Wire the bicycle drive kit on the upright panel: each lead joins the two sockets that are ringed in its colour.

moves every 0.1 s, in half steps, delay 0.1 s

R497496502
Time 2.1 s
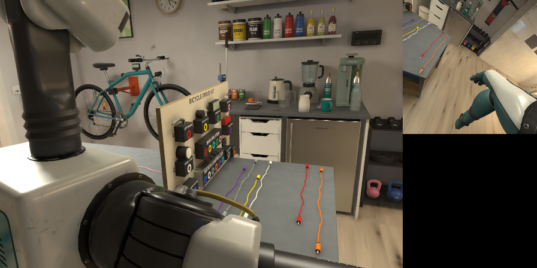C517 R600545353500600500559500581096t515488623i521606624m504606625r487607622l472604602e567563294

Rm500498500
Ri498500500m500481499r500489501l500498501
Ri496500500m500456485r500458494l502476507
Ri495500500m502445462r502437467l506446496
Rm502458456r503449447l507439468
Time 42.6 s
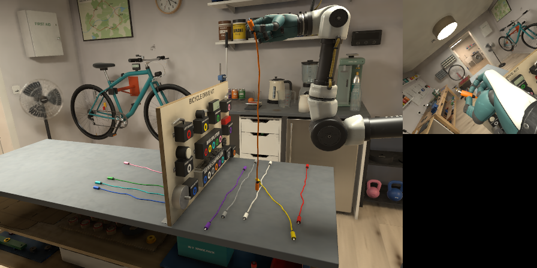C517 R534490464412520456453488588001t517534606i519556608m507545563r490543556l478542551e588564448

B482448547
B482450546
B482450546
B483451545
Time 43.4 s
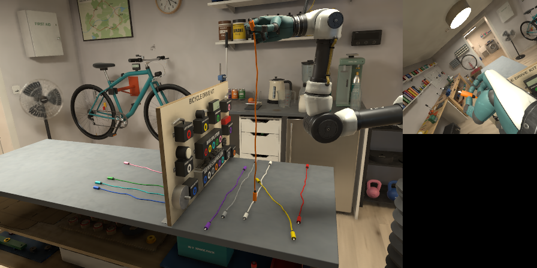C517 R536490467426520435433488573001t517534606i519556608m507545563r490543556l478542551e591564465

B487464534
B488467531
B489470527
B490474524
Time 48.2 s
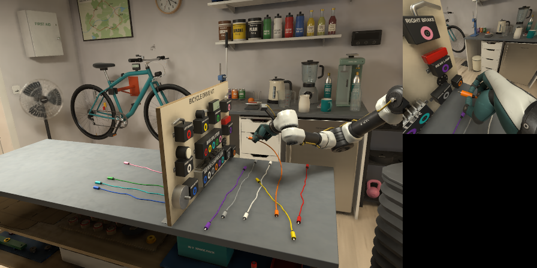C517 R553607560438575522524492597001t518534607i519556608m507545563r490543556l478542551e647605547

R525570576498530478500t501507497i501493496
R524574574498530478500t501505498i501494497
R519570570499528479500t501507497i501493496
R497562558501520486500t501508496i502492495
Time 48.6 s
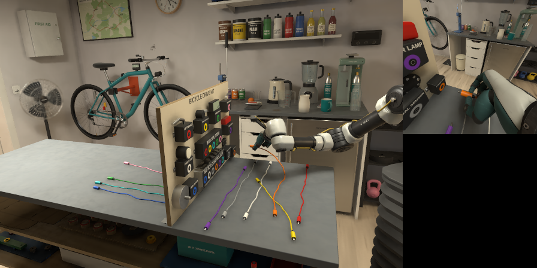C517 R559622576456584532541488590001t518534607i519556608m507545563r490543556l478542551e647605547

R472550543500512493500t501509496i502491495
R459532525t501510495i502490494
R457518514500500500500t502511495
R463508508
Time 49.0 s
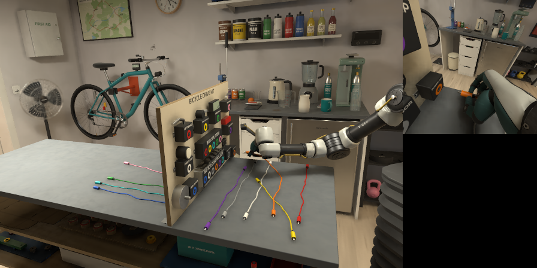C517 R554632585463586535548485587001t518534606i519556608m507545563r490543556l478542551e640609539

R473504509t501507497i501493496
R487502505t501504498i501495497
R497498502
hold
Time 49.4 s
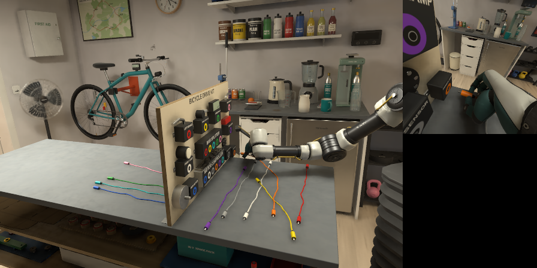C517 R549634586463586535547486587001t518534606i519556608m507545563r490543556l478542551e634609534

hold
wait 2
R500494500
hold
hold
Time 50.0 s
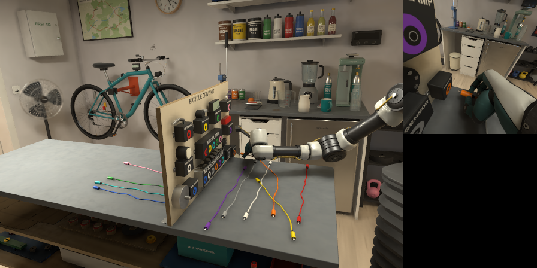C517 R549634586462586535547486587001t519534606i519556608m507545563r490543556l478542551e633609534

hold
R490498503502498499500
R479500508502496499500
R477500509
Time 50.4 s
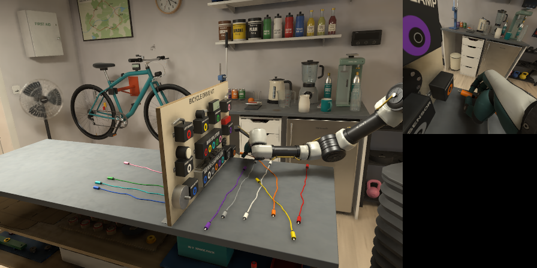C517 R547634587463586535546485587001t519534606i519556608m507545563r490543556l478542551e633609533

R483496506
R489494504
R490494503
R491496505
